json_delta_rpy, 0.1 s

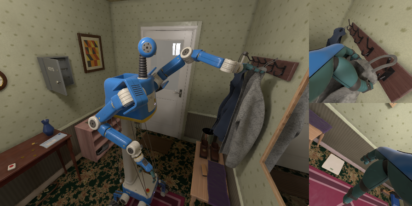R 210 -301 948, 0 -4 -100, 98 -19 0, 96, tips 15 -12 123, 21 106 124, 4 106 125. L 771 152 1635, 98 -1 -21, -1 -100 -1, 64, tips 14 -8 124, 20 -87 125, 4 -88 125. Base. Camera 439 -826 1747, -32 86 -41, 93 36 3

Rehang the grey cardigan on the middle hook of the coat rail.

{"left": {"position": {"x": -13.3, "y": 1.1, "z": 5.0}, "grip": 0.51}}
